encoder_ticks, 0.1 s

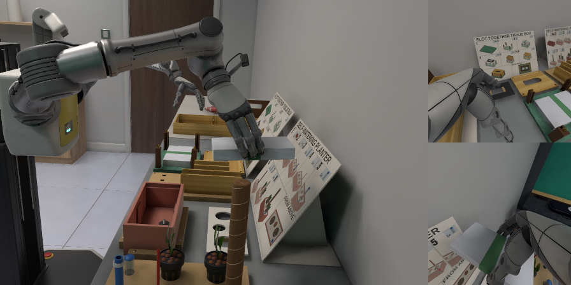R joints 98 85 -81 79 -114 87 -76, 685 -541 295, 40 3 -91, 11 -99 1, 81, tips 9 -10 131, 24 89 136, 7 85 137, -11 84 132. L joints 56 102 -60 108 -57 37 -165, 548 338 184, -4 -50 -87, -100 7 0, 104, tips 9 10 133, 25 -112 135, 7 -113 135, -11 -113 131. Torso joints 571. Base. Camera 536 -1301 539, 8 95 -30, 100 -7 5
3167,3017,1129,2949,750,3043,1182,81,9,-10,131,24,89,136,7,85,137,-11,84,132,2682,3214,1363,3278,1399,2471,169,104,9,10,133,25,-112,135,7,-113,135,-11,-113,131,571,0,0,2048

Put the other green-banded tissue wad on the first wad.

3174,3030,1130,3056,770,3054,1222,66,3,-1,132,24,86,136,6,70,133,-11,82,131,2681,3214,1363,3278,1398,2470,170,104,9,10,133,25,-112,135,7,-113,135,-11,-113,131,571,0,0,2048
